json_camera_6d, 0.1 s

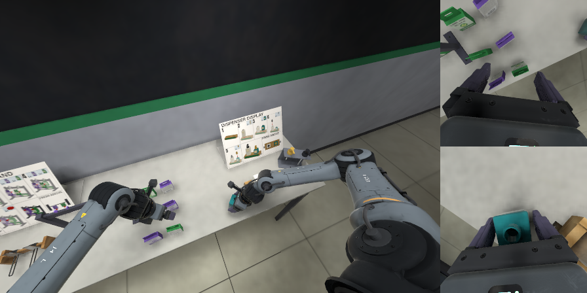R 73 294 834, -33 48 82, 40 -71 58, 78. L -243 273 654, 7 48 88, 96 20 -19, 94. Base. Camera 879, 0 -63 -78
{"right": {"position": [0.073, 0.294, 0.834], "rotation": [-0.856, -0.515, -0.044, 0.399, -0.713, 0.577], "gripper": 0.078}, "left": {"position": [-0.243, 0.273, 0.654], "rotation": [0.266, -0.855, 0.445, 0.961, 0.200, -0.191], "gripper": 0.094}, "base": [0.000, 0.000, 0.000]}

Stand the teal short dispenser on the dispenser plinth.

{"right": {"position": [0.073, 0.294, 0.834], "rotation": [-0.856, -0.515, -0.045, 0.399, -0.713, 0.576], "gripper": 0.038}, "left": {"position": [-0.242, 0.273, 0.654], "rotation": [0.266, -0.855, 0.445, 0.961, 0.200, -0.191], "gripper": 0.094}, "base": [0.000, 0.000, 0.000]}
